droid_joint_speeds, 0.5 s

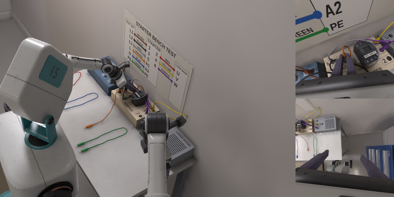R joints 134 55 -88 106 -58 103 -112, 384 -216 404, 22 17 -96, -13 -97 -20, 128. L joints 92 57 -109 72 97 -34 0, 682 406 92, 63 -15 -76, -23 -97 0, 13. Torso joints 394. Base. Camera -58 -731 1309, 43 59 -68, 85 -51 10

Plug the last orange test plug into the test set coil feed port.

[0.00, 0.00, 0.00, 0.00, 0.00, 0.00, 0.00, 0.00, 0.06, 0.02, 0.00, 0.05, -0.04, -0.07, 0.05, 0.78, 0.000, 0.000, 0.000, 0.000]
